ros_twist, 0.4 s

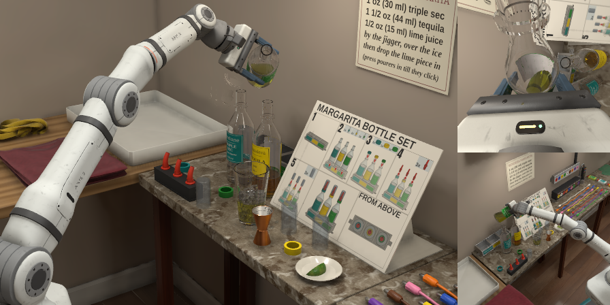R 760 442 354, 81 -2 -58, -56 -26 -78, 77. Base. Camera 23 -1228 865, 33 86 -38, 93 -36 0

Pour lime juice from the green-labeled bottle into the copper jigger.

twist: {linear: {x: 0.000, y: -0.199, z: -0.054}, angular: {x: 0.45, y: 0.34, z: -0.91}}
gripper: {position: 0.067}
cmd_vel: {linear: {x: 0.000, y: 0.000}, angular: {z: 0.000}}
